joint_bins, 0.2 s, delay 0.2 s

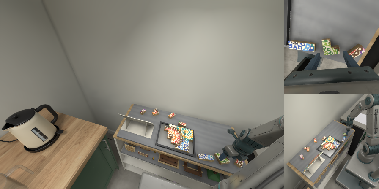R joints 46 29 10 125 -11 27 -49, 385 -246 877, 1 0 -100, 36 -93 0, 71. Torso joints 531. Base. Camera 6 174 1555, 75 22 -62, 28 -96 0

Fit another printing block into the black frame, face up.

126 135 125 128 126 121 130 165 128 128 128 128
